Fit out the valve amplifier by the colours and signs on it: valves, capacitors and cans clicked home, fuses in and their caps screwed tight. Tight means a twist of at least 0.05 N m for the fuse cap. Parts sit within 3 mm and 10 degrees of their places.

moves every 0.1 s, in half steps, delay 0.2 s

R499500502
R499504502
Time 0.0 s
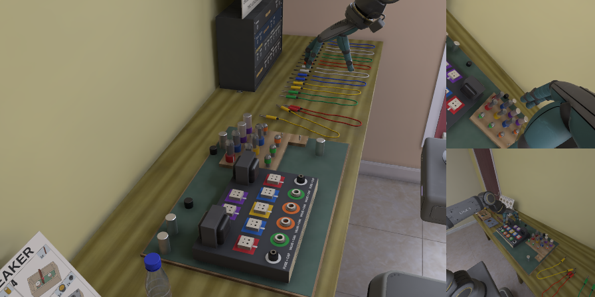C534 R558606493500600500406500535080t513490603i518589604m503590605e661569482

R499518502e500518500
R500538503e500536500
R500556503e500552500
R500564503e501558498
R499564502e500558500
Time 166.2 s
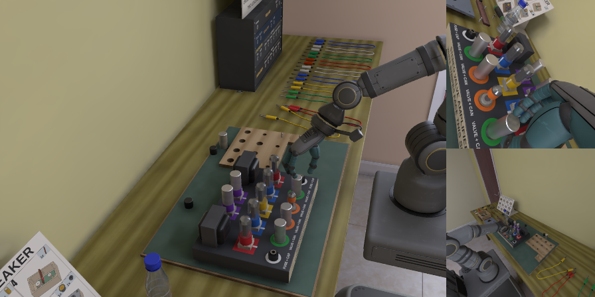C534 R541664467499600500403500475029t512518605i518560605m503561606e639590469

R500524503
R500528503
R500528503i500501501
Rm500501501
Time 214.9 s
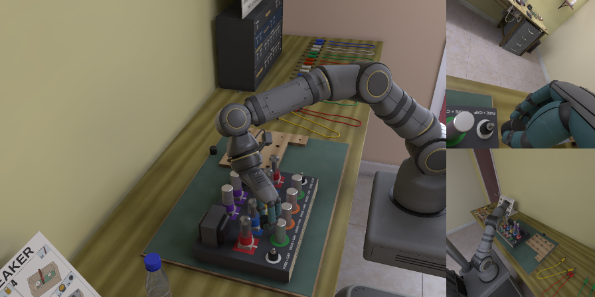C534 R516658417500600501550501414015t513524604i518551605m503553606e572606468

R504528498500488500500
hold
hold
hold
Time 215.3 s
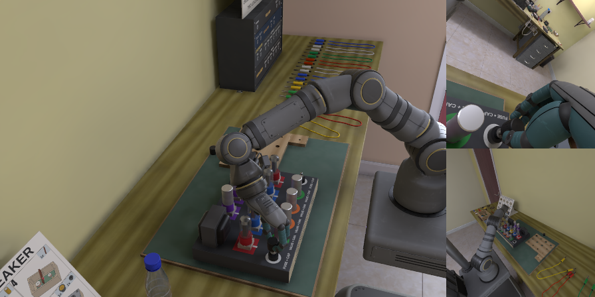C534 R519669413500600500563500422015t513524604i518551605m503553606e569609466

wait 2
R502502504497500500500
R503508505
R503512505t499510497m501495498
R502514504
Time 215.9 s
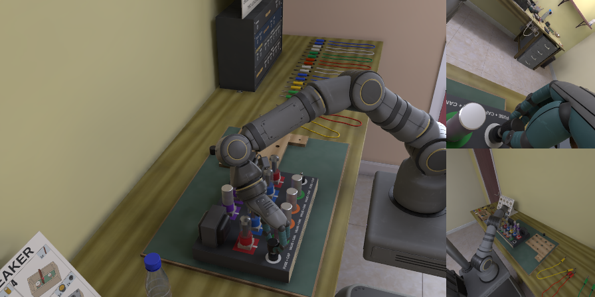C534 R519670414500600500564500423015t513524604i518551605m503553606e569610466

R500518503e499500494
R500520503
hold
R502508501
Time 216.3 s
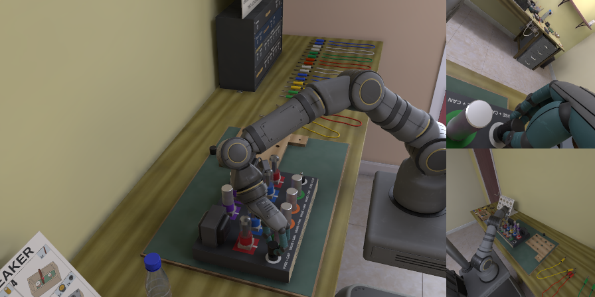C534 R519672414500600499564499423015t512524604i518551605m504553605e569610466

hold
hold
R500502500500546500500
R498502499500592500500
R500500497500632500500
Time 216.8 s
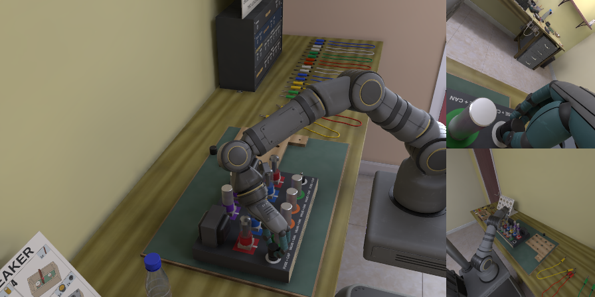C534 R519674414500600499564499423015t512523604i518550605m504552605e569610466

R498500499498648499500
R497502500498654499500
R497502500498652499500
R497502503500638500500
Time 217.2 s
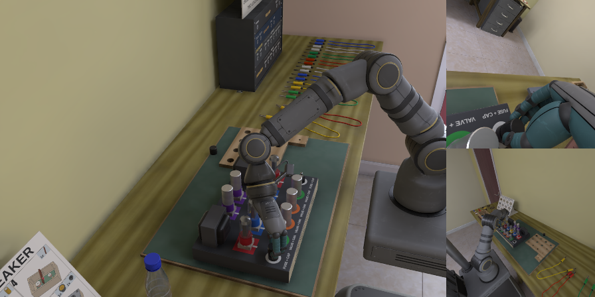C534 R519674413500600500513500401015t513522604i518550605m504552605e580599469

R497502503500620500500
R496502505500606500500t502512497i499496498m500496498
R497502503500596500500
R497500503499592502500
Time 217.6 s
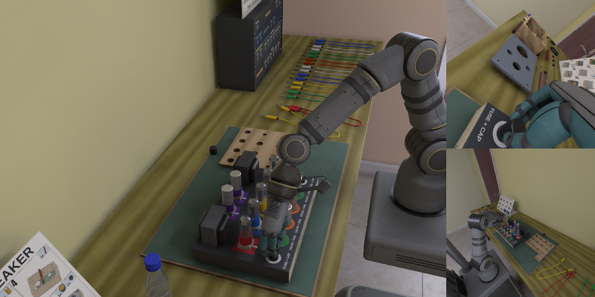C534 R519674413500600500435500424015t512524604i518550605m504553605e597590464

R497500500499588502500t500509498i500493498m500494498
R496500502500590500500
R496500502500602500500
R495500503502618501500
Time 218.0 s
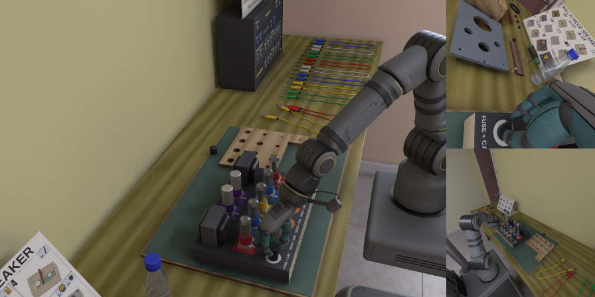C534 R519674413501600499409500460015t513525604i517552605m504554605e602589460

R493500505503634503500
R495498506506646502500
R495498506506652502500
R496500507506654499500e450574394
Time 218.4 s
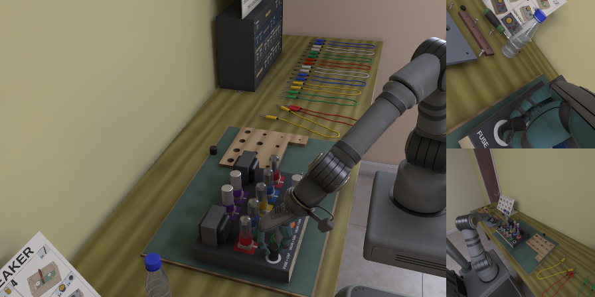C534 R518674413502600497404502526015t513525604i518551605m503553605e601593448

R499500507504656501500
R501500506504650498500
R503500503504612498500
R503500503503566497500
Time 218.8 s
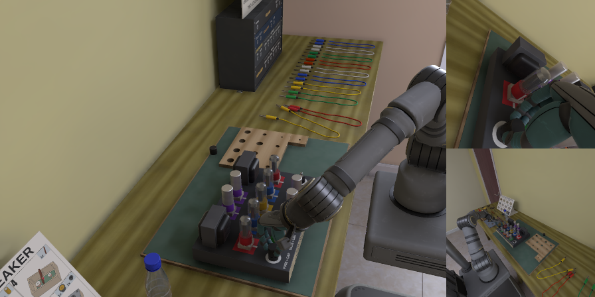C534 R517674414500600498446502584015t513523605i518550605m504552605e595601436

hold
R502500501
hold
hold
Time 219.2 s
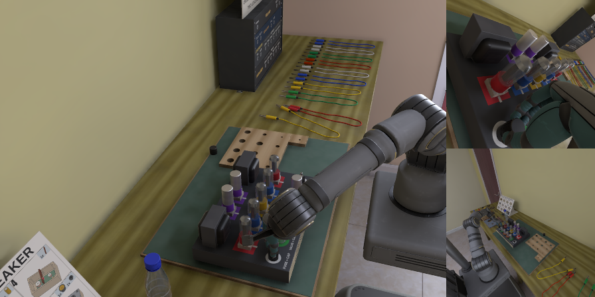C534 R518674414500600499492501600015t513523604i518550605m504552605e588610430

R502498501500500500500t500509498i499496499m500497499
Rt500503499i500499499m500499499
R500496500t500499500i500501500m500501500
R500494500t500498500m500501500
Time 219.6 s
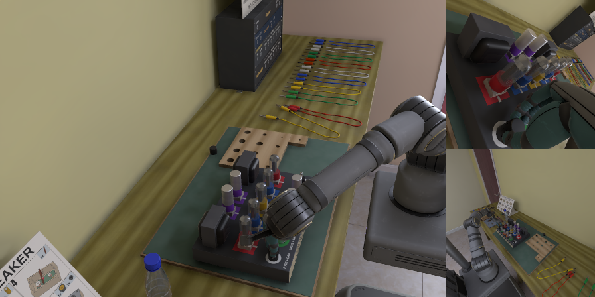C534 R518674414500600499492501600015t513523604i518551605m503552605e587610429

R502482501t500498500i500501500m500502500
R502474501503492500500t500497500i500502500m500502500
R502474501502454501500t500496500i500504500m500504500
R500482500502410501500m500503500
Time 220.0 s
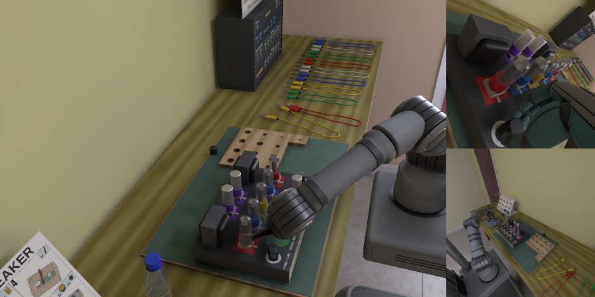C534 R518673414500600499492501600020t513521604i518553605m503555605e588610429

R500492500500372500500t500499500i500504500m500503500
R500496500500354500500i500503500
R503500497500348500500
R504500498500346500500m500501500
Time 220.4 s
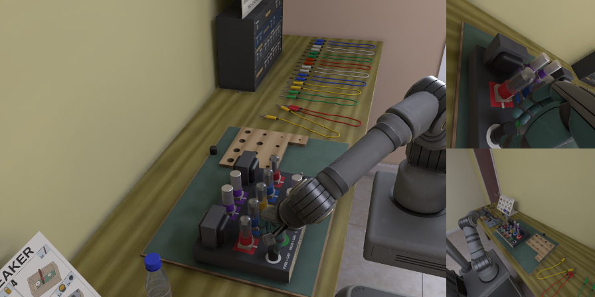C534 R517670414500600500449500586026t513518604i518557605m503558605e594603434

R505500497500348500500i500501500
R507500498498350499500
R504500498497364500500
R502496501497382503500e495488566
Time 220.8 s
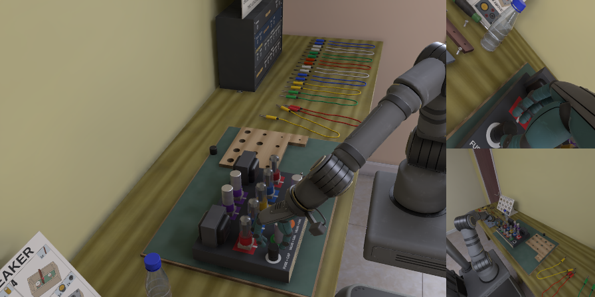C534 R518670413501600500402501520028t513519604i518559605m503559605e602592449

R497496503497396503500
R496494505497400503500e469502553
R497496503497398500500
R497494500496394502500
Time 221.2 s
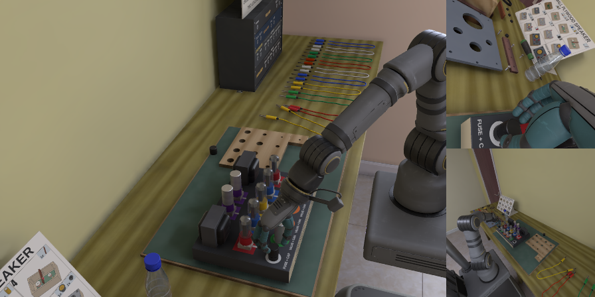C534 R519671413501600501410502457028t513519604i518559605m503559605e603589460

R498494499494382501500
R498494499494366501500
R499494502493354499500
R499494504494348498500
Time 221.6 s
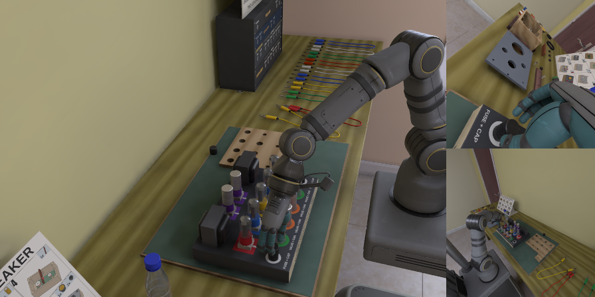C534 R519671413500600503449502414028t513519604i518559605m503559605e596591466

R501496506496346499500
R499500507497348500500
R498512509498384499500
R497524510498430499500t500502500i500499500m500498500
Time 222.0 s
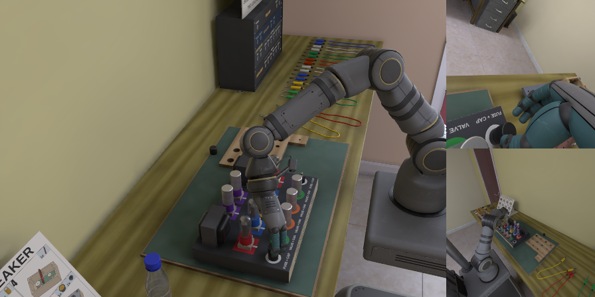C534 R519670413500600501527501404028t513519604i518559605m503559605e579600471

R498526509t500505500i500495500m500495500
R502518504
R502510501t499505500i500495500m500495500
R503504500500502500500t499504500i500495500m500495500
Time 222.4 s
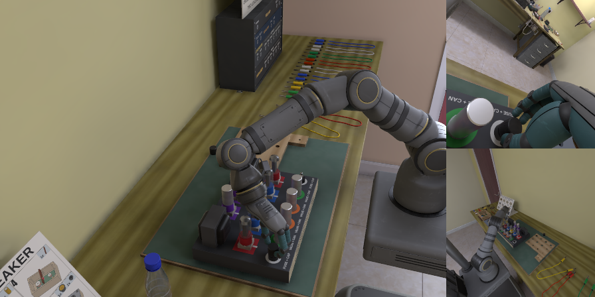C534 R519673414500600500563500423021t513522604i518556605m503556605e568611468

R501502498500536500500t500499500i500495500m500495500
R501502498500582500500t500503499i500499499m500500499
R501502498501622498500t501508498i499497499m500500499
R500502500501644498500t501514496i499496498m500500499
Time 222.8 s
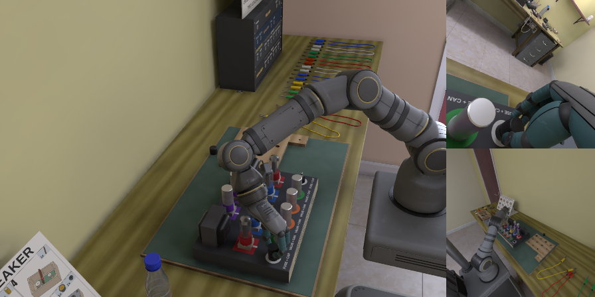C534 R519674414500600500557500418018t513522605i518552606m503552606e568610468

R500500500500652500500m500498499
R500500500500654500500i500495499m500497499
R499500502500642500500t501511497
R499500502499626502500
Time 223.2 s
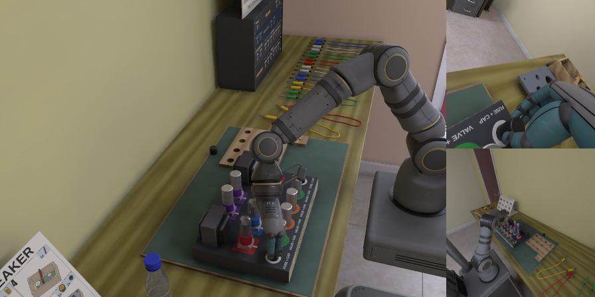C534 R519674413500600501476501403016t513523604i517552605m503552605e586595470

R499500502499610502500i500495498
R497500500499600502500
R497500500499592502500
R498500499499590502500
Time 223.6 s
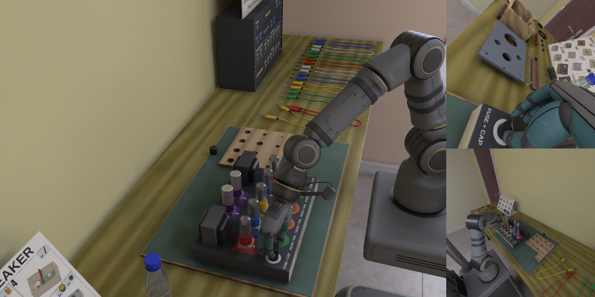C534 R519674413501600501427501432016t513525604i518553605m503553605e596591466

R497500500500592503500
R497500500502604501500
R496498502503618503500
R495498503503634503500
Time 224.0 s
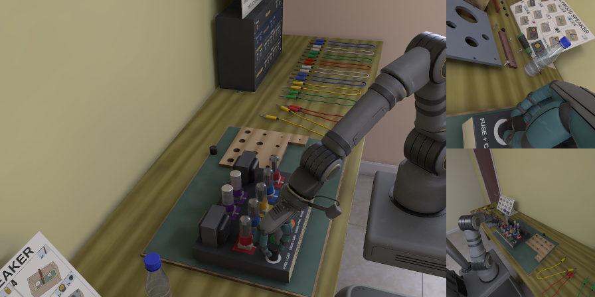C534 R519674413502600499402502482015t513525604i518553605m503554605e602590457

R493498505503644505500i499493498m501495498
R495498506505652504500
R496498505505654504500
R499498504504656501500
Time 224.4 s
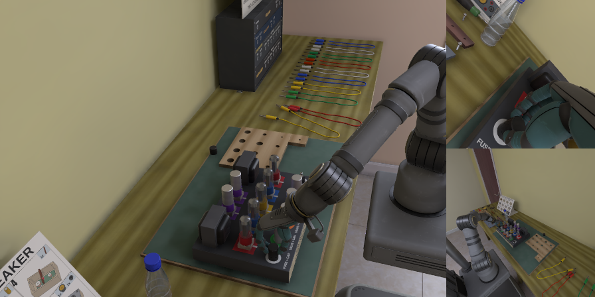C534 R518674413502600499410502543016t513524604i518553605m503553605e600593449

R501498506504652501500i499496499m500497499
R502498504503618500500
R502498501503572500500
R502498501
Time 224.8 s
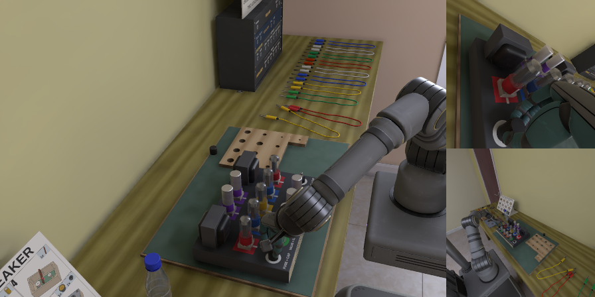C534 R518674414500600499471501596016t513523604i518552605m503552605e591604435

hold
hold
hold
R500498503t501509498
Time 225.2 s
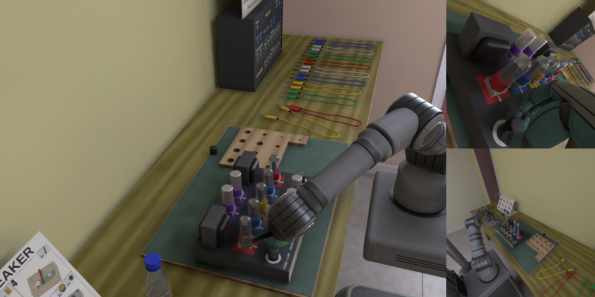C534 R518674414500600500492500600016t513524604i517552605m503553605e586610432

R500496503t500504499i500498499m500499499
Rt500499500i500501500m500501500
R500492500t500499500i500501500
R499480502t500498500i500502500m500502500
R500470503500492500500t500498500i500502500m500503500
R500472503500454500500t500497500i500503500m500503500
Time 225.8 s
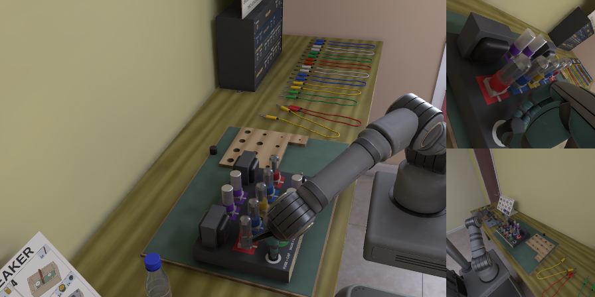C534 R518673414500600500492500600020t513522604i517554605m503554605e586610432

R499484502500410500500
R500492500500372500500t500499500i500503500m500502500
R501498498500354500500m500502500
R504498498500348500500
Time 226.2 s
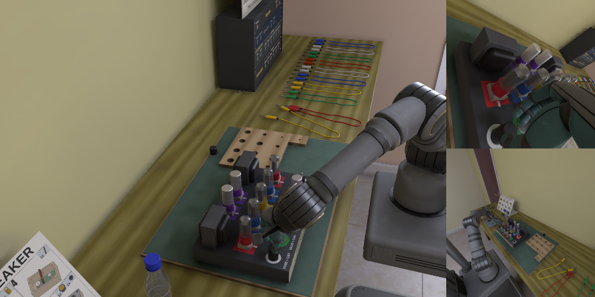C534 R517670414500600500458500591025t513520604i517557605m503557605e592602437

R505500497498346499500i500501500
R505500497498348499500
R505500497498350499500
R504498498499366502500
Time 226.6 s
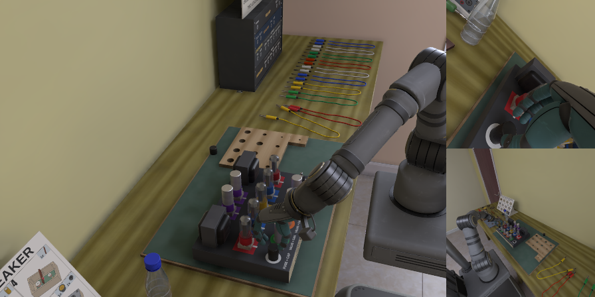C534 R518670414501600500408501540026t513520604i518559605m503559605e599593447

R502496501497382503500e501488558
R499496504497398503500
R496496505497404503500
R496496505496404502500
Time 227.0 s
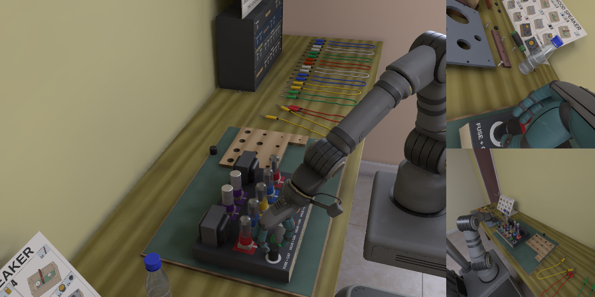C534 R519670413502600501405502469027t513520604i518559605m503559605e603589459

R496496502496402502500e451512540
R497496500496390502500
R500494500496374499500
R500494500496358499500
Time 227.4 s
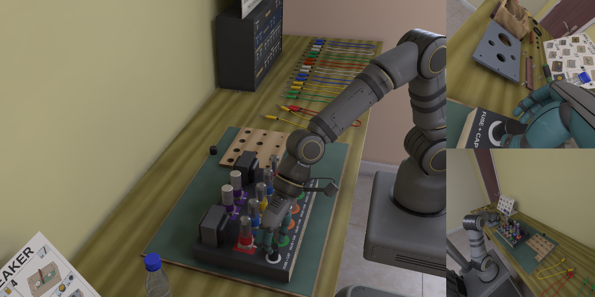C534 R519671413501600502432502426027t513520604i518559605m503559605e599590465

R500494503496350499500
R501498506496346499500
R501500508497346500500
R500508510497370500500
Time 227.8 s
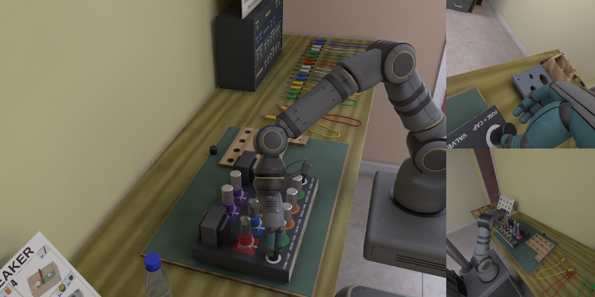C534 R519670413500600501500501400027t513520604i518559605m503559605e585596471

R497520510498416499500
R498526509t500504500i500496500m500495500
R499522504
R502512501t500504500i500496500
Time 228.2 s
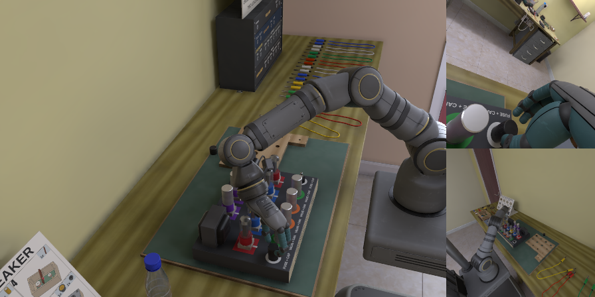C534 R519672414500600500562500422026t513520604i518558605m503558605e568611469

R503506500t500504500i500496500m500495500
R504504498500524500500t500499500i500496500m500495500
R503502497500568500500i500496500
R501502498502612501500t500504499i500499500m500501500
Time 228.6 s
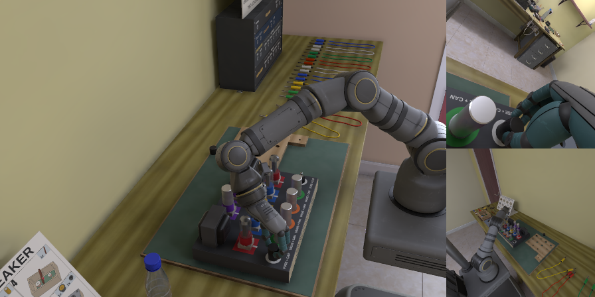C534 R519674414500600500563500423018t513523604i518554605m503553605e567611469

R500500500500640500500t501510498i500499499m500501499
R499500502500650500500t501515497i500497499m501499499
R499500502500654500500t501513497i500496498
R499500502500646500500i500495498m500497499
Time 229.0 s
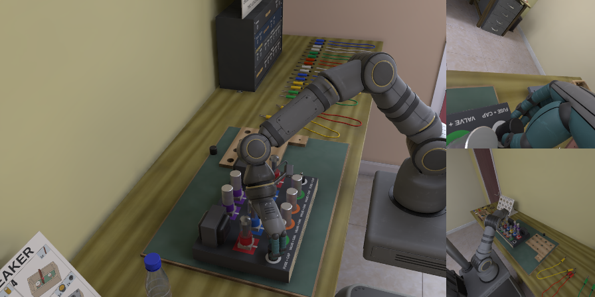C534 R519674413500600501502501400017t513522604i518552605m503552605e580599472

R499500502500630500500i500494498m500497499
R499500502499614502500
R499500502499602502500t502510498
R500500500499594502500
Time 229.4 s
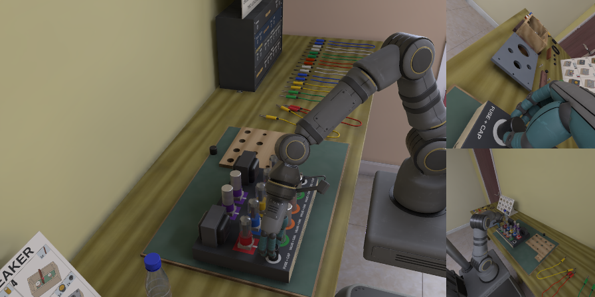C534 R519674413501600501440502420016t512524604i518553605m503552605e592592468

R498500499499590502500
R498500499500590503500
R497500500500600503500
R496498502502614504500
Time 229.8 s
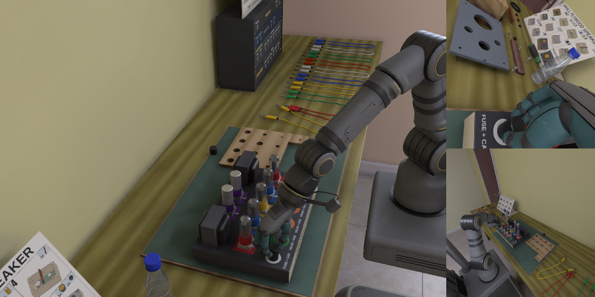C534 R518674413502600500409502460016t512524604i518553605m503553605e600590461

R495498503502630504500
R495498503505642504500
R495498503505650504500
R496498505505654504500
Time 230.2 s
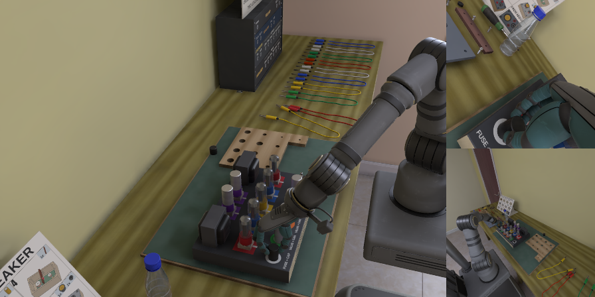C534 R518674413502600499402502519016t512524604i518553605m503553605e601591453

R499498504503654503500
R499498504504654501500t503511497
R500498503503630500500
R500498503503586500500
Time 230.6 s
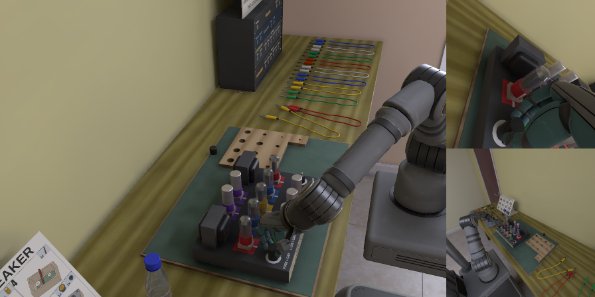C534 R518674414500600499447501585016t512523605i518552605m503552605e594599440

hold
hold
hold
hold
